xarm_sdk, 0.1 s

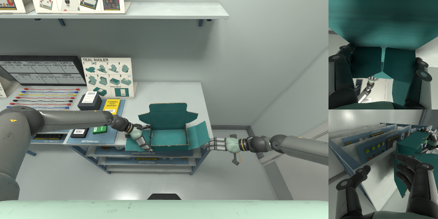R 426 -278 911, 21 71 -67, -3 69 72, 58, tips 0 -39 145, 23 37 147, 0 37 146, -23 36 146. L 495 82 882, -5 -72 -70, 100 -5 -2, 126, tips 0 81 142, 23 -68 147, 0 -79 144, -23 -83 140. Base. Head 0 52. Camera 129 -1 1639, 61 0 -79, 0 -100 0
right.set_servo_cartesian([425.8, -277.6, 910.5, 132.8, 9.6, 172.3])
right.set_gripper_position(392)
right.move_thumb(0.0, -38.9, 144.7)
right.move_index(23.0, 36.9, 146.5)
right.move_middle(0.0, 36.9, 146.3)
right.move_ring(-23.0, 36.2, 146.1)
left.set_servo_cartesian([494.6, 81.8, 881.7, -178.6, 45.9, 88.1])
left.set_gripper_position(850)
left.move_thumb(0.0, 80.6, 141.9)
left.move_index(23.0, -68.1, 147.4)
left.move_middle(0.0, -79.0, 144.4)
left.move_ring(-23.0, -83.5, 140.3)
base.move(0.0, 0.0, 0.0)
head.move(0.0, 52.0)

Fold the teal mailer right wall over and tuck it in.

right.set_servo_cartesian([440.8, -263.4, 923.7, 134.1, 7.5, 173.1])
right.set_gripper_position(393)
right.move_index(23.0, 36.5, 146.9)
right.move_middle(0.0, 36.5, 146.7)
right.move_ring(-23.0, 39.1, 146.1)
left.set_servo_cartesian([495.1, 81.9, 879.8, -179.1, 45.5, 87.6])
left.set_gripper_position(846)
left.move_thumb(0.0, 80.1, 142.3)
left.move_index(23.0, -67.6, 147.4)
left.move_middle(0.0, -79.0, 143.9)
left.move_ring(-23.0, -84.1, 139.8)
